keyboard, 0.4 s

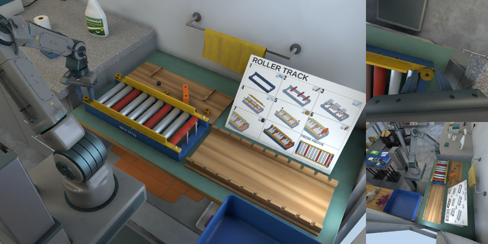R -380 831 979, 0 100 0, -97 0 24, 40. Base. Camera 912, 1 70 71, 100 -1 0

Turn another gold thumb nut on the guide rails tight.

> s1 q36
